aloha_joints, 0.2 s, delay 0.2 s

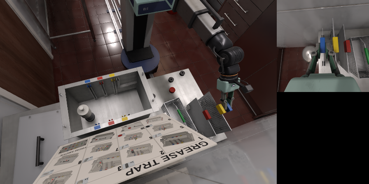R joints -6 88 109 97 -4 -45 9, 868 75 170, 68 2 -73, 0 -100 -3, 13. Torso joints 589. Camera 931 -418 767, -38 19 -91, 32 95 6
[-0.106, 1.541, 0.109, 0.097, -0.072, -0.789, 0.154, 0.14, 0.589]

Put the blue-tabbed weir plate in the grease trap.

[-0.106, 1.575, 0.108, 0.097, -0.070, -0.822, 0.151, 0.00, 0.590]
